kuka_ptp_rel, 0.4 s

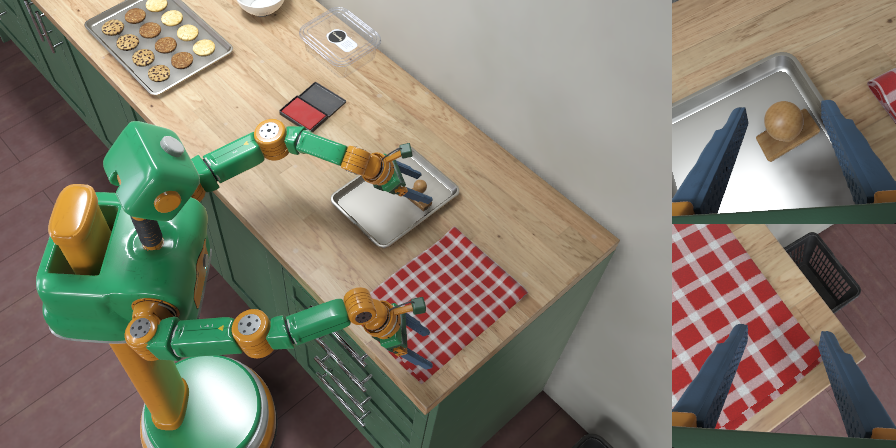R joints 104 7 -93 27 -92 67 16, 612 -123 978, 58 5 -81, 9 -100 0, 62. L joints 102 37 -94 63 -117 68 52, 596 288 972, 65 27 -71, 36 -93 -2, 64. Torso joints 711. Camera 519 -808 2439, -6 55 -83, 100 8 -2

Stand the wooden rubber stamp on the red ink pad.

R: PTP_REL {A1 -0.01, A2 -0.08, A3 0.02, A4 -0.17, A5 0.02, A6 0.00, A7 -0.10}
L: PTP_REL {A1 -1.21, A2 -1.20, A3 0.02, A4 -3.18, A5 0.15, A6 -1.83, A7 -1.25}
